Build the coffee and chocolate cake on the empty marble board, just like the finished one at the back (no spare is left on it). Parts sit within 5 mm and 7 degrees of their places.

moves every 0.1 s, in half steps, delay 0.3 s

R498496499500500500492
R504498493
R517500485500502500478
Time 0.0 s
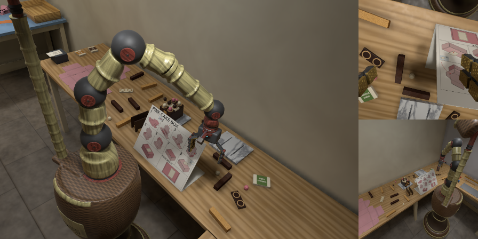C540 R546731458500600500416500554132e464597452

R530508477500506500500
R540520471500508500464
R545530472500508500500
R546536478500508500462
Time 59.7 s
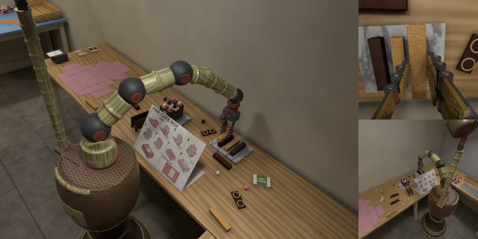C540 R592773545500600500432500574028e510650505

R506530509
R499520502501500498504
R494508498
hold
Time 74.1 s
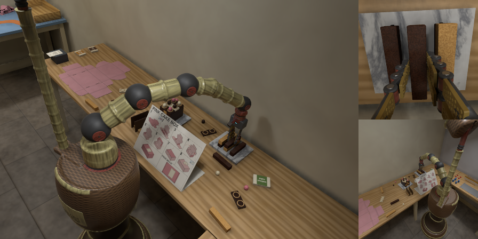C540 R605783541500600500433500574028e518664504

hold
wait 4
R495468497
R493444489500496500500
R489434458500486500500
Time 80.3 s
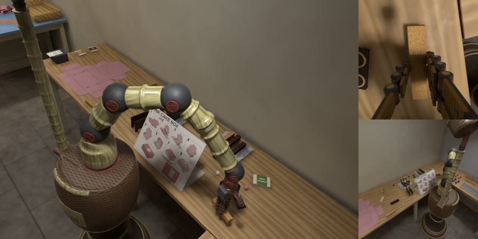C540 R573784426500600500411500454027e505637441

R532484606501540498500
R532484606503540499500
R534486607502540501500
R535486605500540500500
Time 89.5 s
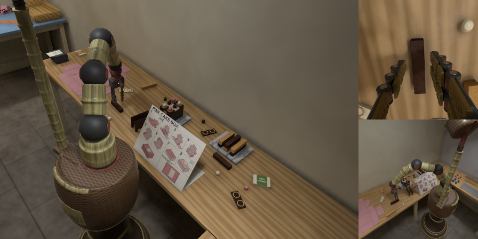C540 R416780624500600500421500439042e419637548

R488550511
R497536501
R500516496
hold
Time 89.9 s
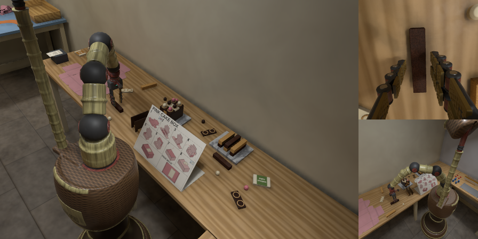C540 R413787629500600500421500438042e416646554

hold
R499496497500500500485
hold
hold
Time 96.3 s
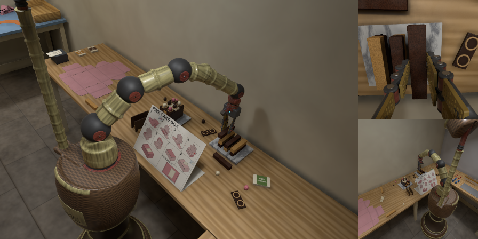C540 R592766545500600500432500573028e509647504

R505530508
R499518502501500498504
R496508500
hold
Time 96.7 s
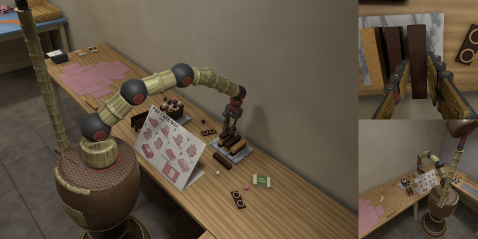C540 R597773549499600500433500574028e512655507

hold
hold
hold
R497496498
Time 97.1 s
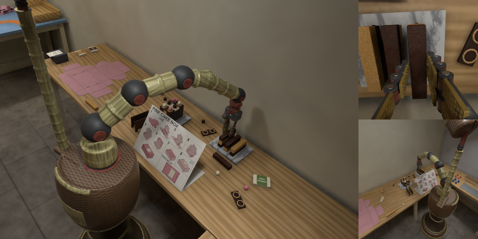C540 R597776550500600500433500574030e513657508

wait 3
R496470500
R488444504500502500500
R458432514501508498500
R420446525500514500500
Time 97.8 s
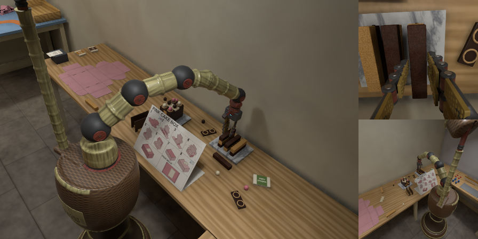C540 R597776550500600500433500574032e513657508

R397462536500518500500
R390472539499520502500
R388482538499520502500
R390482539499520502503
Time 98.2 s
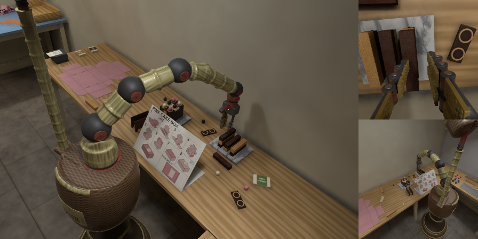C540 R589766552500600501436500577032e507646508

R388480538500520500500
R388480538500520500500
R388480538500522500500
R388480538501522503503
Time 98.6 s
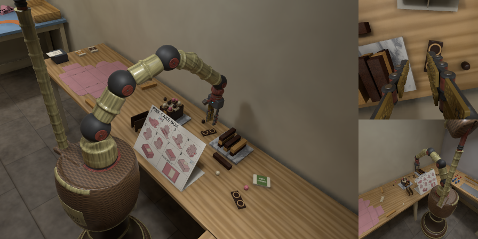C540 R568762560501600500448500585032e494634511

R390480539501520503500
R388482538501520503500
R387482540499520502500
R388482538499520502500
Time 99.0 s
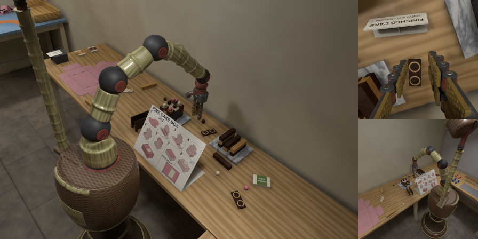C540 R545758569501600500461500592036e481625513

R388486538501520503500
R390492539502520501503
R390496539502520501500
R390496539500522500500
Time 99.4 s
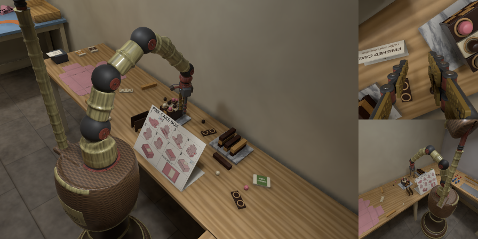C540 R523755577501600500474501597036e469619516

R391496537501522503500
R391498537501520503504
R391504537501520503500
R391508537502520501500
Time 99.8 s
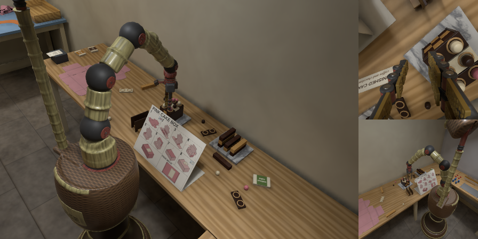C540 R501755585501600500489500599036e458616518

R392514536502520501500
R392516536502520501500
R394518537501520503500
R394520537501520503503
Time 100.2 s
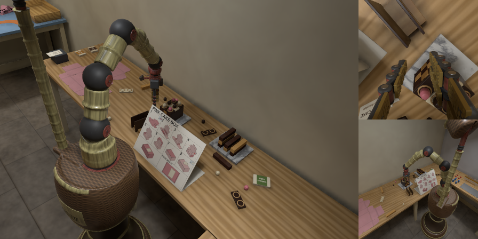C540 R478756594501600500503500600040e447615522

R394520537502520501503
R394520537502520501500
R394518537502520501500
R392520536501520503500
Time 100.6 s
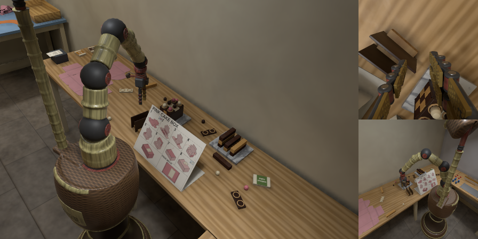C540 R456760602501600499518500598040e438618528

R393518539502520501500
R394520537502522501500
R394520537502522501500
R394520537502520501500
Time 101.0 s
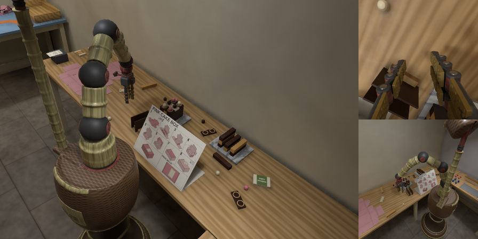C540 R434765610501600500531500595043e428622534

R394518537502520501500
R392518536502520501500
R394518537502520501500
R394520537502520501500
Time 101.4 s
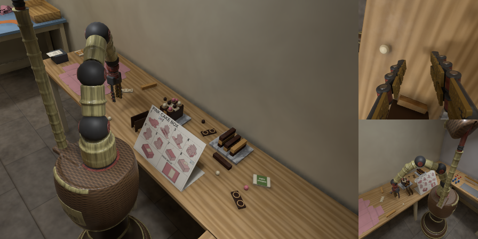C540 R412769618501600500545500589043e417628541

R394520537501520503500
R393520539501520503500
R397518536502520501500
R401518532502518501500
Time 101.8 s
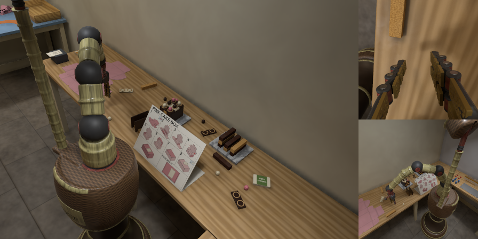C540 R390774626501600499557500582043e405637547

R420512525503514502500
R443508518503510502500
R473500509502506501500
R493498500
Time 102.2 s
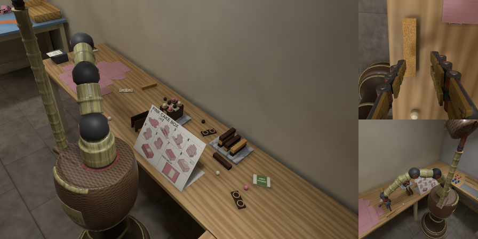C540 R369779634501600499568500573043e394647552

hold
hold
hold
hold
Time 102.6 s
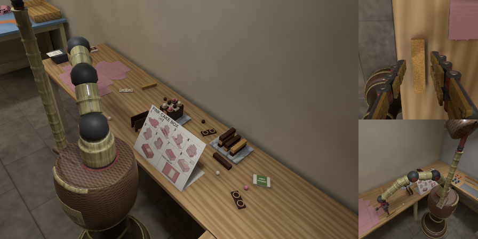C540 R361780637501600500572500570043e390652554

hold
R503494495
R505494496
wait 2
R499496497
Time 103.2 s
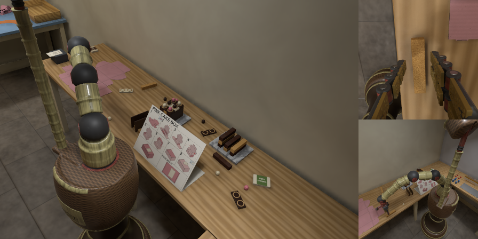C540 R361780637500600500572500570043e390651554

hold
R506504490
R517518480
R526536474
R525550476
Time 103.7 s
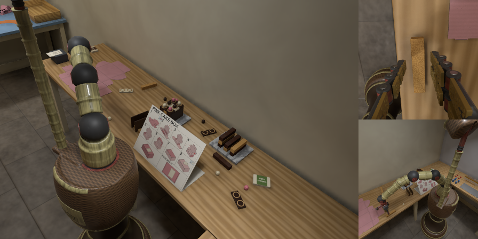C540 R362780637500600500572500570043e390651554

R517552480
R507542488
R502524494502500501500
R500510496
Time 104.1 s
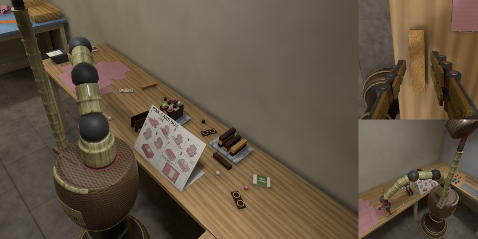C540 R366787633500600500572500570043e391652554

hold
hold
R499496497500500500485
R499496497
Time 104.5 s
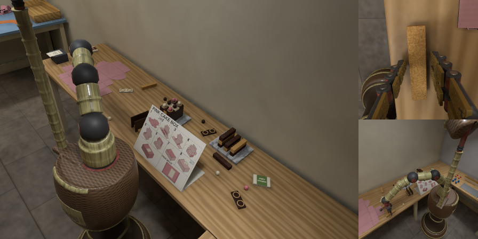C540 R366794632500600500572500570043e391656555

hold
hold
hold
hold
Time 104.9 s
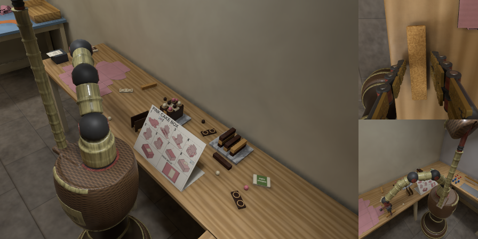C540 R366794632500600500572500570043e391656555

hold
hold
hold
hold
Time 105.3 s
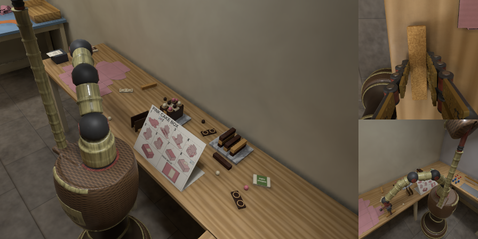C540 R366794632500600500572500570028e391656555

R505470496
R511444493500498500500
R542430482500492500500
R576442466500486500500
R601454457500482500500
R606462456500480500500
R607468454498480499500
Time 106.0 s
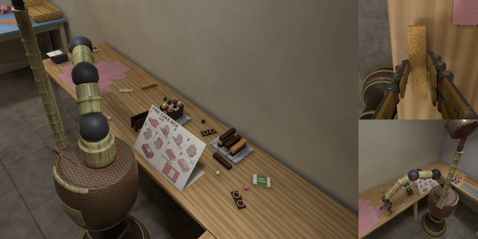C540 R369786630500600500570500571028e394649552

R607470454498480499500
R606468456498478499500
R607468454498478499500
R608468453498480499500
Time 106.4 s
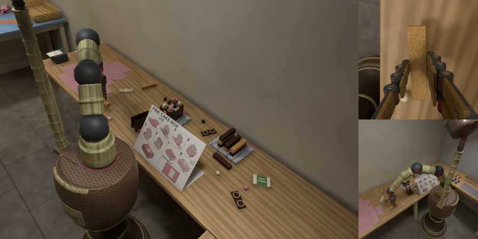C540 R390779622500600501560500580028e405637546

R608468453500480500500
R607468454500480500500
R607468454499480497500
R609466455499480497500
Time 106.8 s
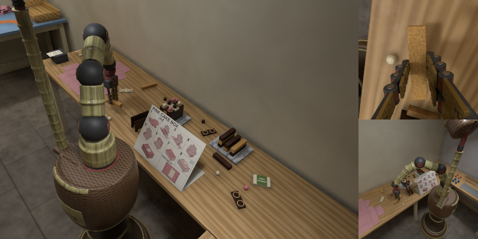C540 R412773613499600500548500588028e417628540

R607466454499480497500
R609468455498480499500
R607468454498480499500
R608468457498480499500
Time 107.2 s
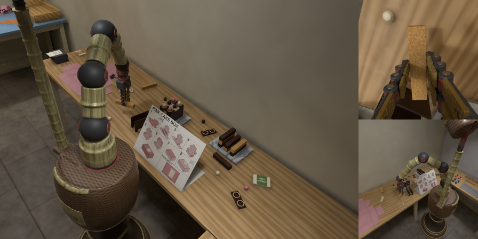C540 R434767604499600501535500594028e428621532

R606468456499478497500
R609468455499478497500
R607468454498480499500
R609468455500480500500
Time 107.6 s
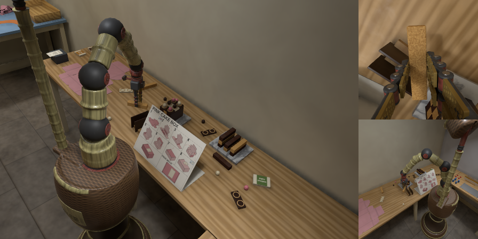C540 R455761595499600500521500598028e438616524

R609470455500480500500
R612474455499480497500
R612480455499480497500
R612488455499478497500
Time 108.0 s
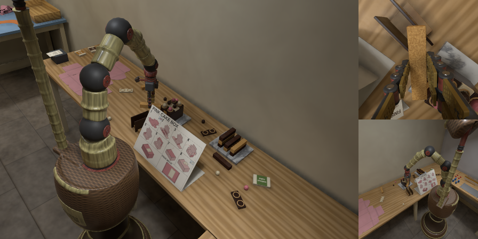C540 R474756588499600500509500600028e447613518

R610494454498478499500
R612502455498480499500
R612508455499480497500
R612510455501480498500
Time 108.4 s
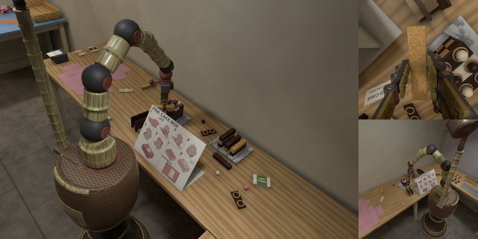C540 R499752578499600501492499600028e456612512

R610510454501480498500
R610510454499480497500
R608512453499478497500
R610510454498478499500
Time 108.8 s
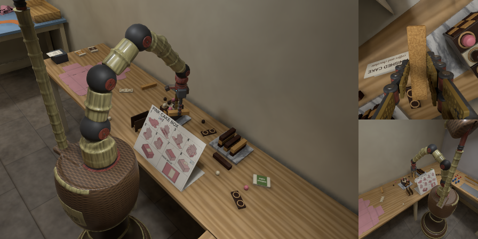C540 R521754569499600500478499598028e467616510

R609510455500480500500
R609512455499480497500
R609512455499480497500
R609510455499478497500
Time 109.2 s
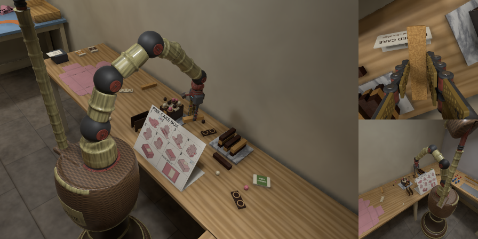C540 R544756559499600500464499593028e480621508

R606510456501480498500
R606510456501480498500
R606510456499480497500
R603512457499480497500
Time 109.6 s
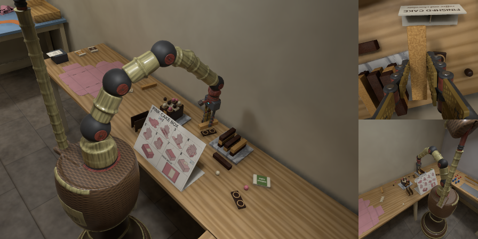C540 R564759551499600500452500588028e493630505

R596516461499480497500
R574520469501484498500
R551520480501490498500
R523512491
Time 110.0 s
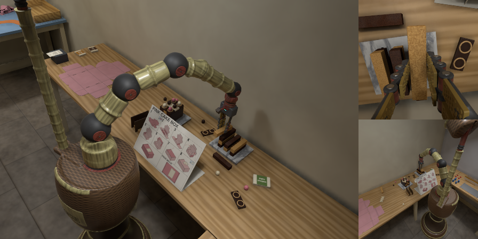C540 R588762541499600500439499579028e506641502

hold
hold
R496494500499500497500
R497496498
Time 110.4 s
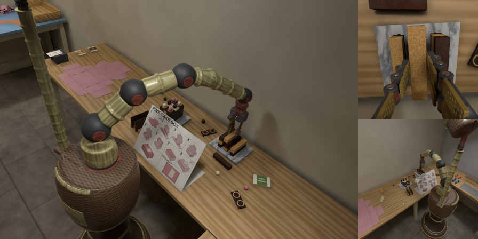C540 R601767536498600500433499574028e513650500

hold
hold
hold
hold
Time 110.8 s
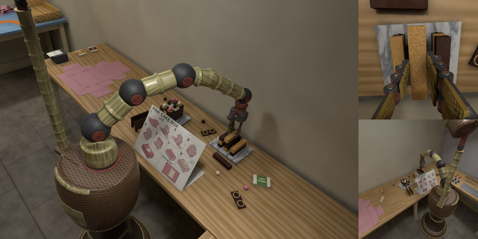C540 R600767536500600500432500574028e513650500

R494494501
R492494502
hold
R496496500
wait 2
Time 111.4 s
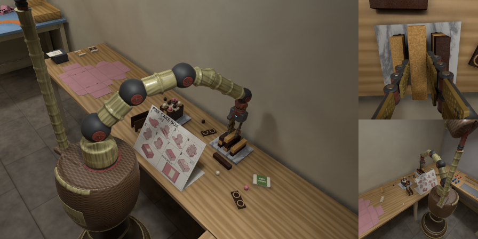C540 R600766536500600500433500574028e513650500

hold
R508506510
R519518519
R521532523
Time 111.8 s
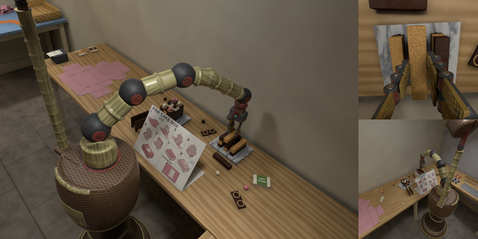C540 R600767537500600500433500574028e513650500

R515536517
R505532508
R499520502501500498503
R497506498
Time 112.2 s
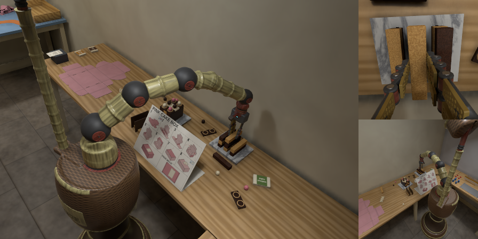C540 R604772540500600500433500574028e515656502

hold
hold
hold
hold
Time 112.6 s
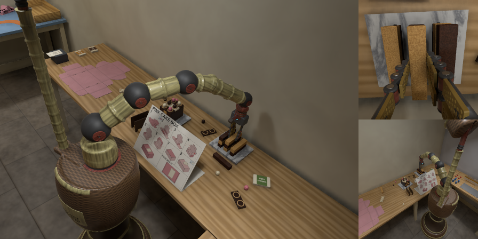C540 R604776540500600500433500574028e517660503

hold
hold
hold
R496472500
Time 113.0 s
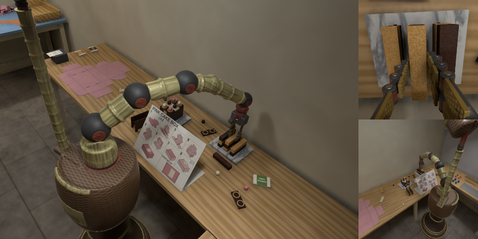C540 R605776541500600500433500574031e517660503

R495448497500494500500
R492436483500478500503
R483450463500460500505
R481470452500448500500
R480484449500444500507
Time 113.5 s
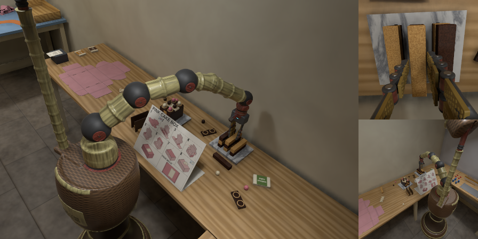C540 R605772541500600500432500573031e516657502

R479496451499442502500
R479496451500440500500
R477498450500440500500
R477498450500440500504
